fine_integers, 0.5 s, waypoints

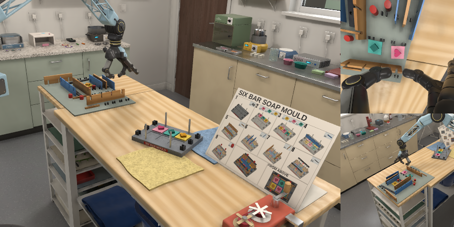R 863 -8 118, 0 -1 -100, 98 -20 0, 24, tips 0 -25 158, 30 124 157, 0 23 161, -30 125 157. Camera -442 -1201 681, 77 49 -40, 55 -83 5
86268,-773,11784,24209,19865,-147,2448,0,-2499,15798,3034,12442,15691,0,2279,16062,-3034,12468,15706

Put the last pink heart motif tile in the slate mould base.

87039,1336,7761,24096,20125,-92,2449,0,-2503,15759,3034,12434,15699,0,2212,16046,-3034,12512,15670
